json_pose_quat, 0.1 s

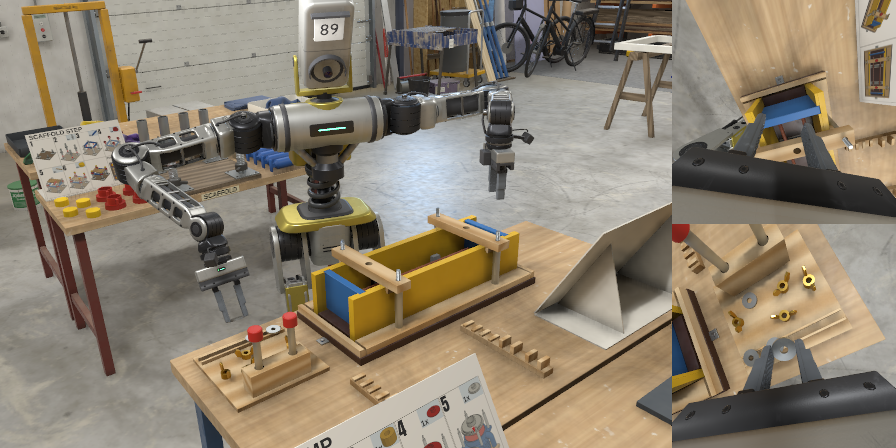R 428 -319 886, 43 18 -89, 13 -98 -13, 31. L 269 399 1031, 0 0 -100, 99 -16 0, 50. Base. Camera 1664 -359 1604, -90 21 -39, 24 97 -5
{"right": {"position": [0.428, -0.319, 0.886], "rotation": [0.079, -0.970, -0.050, -0.226], "gripper": 0.031}, "left": {"position": [0.269, 0.399, 1.031], "rotation": [0.001, 0.760, 0.649, 0.001], "gripper": 0.050}, "base": [0.000, 0.000, 0.000]}

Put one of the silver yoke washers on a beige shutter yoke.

{"right": {"position": [0.409, -0.265, 0.912], "rotation": [0.067, -0.980, -0.054, -0.182], "gripper": 0.000}}
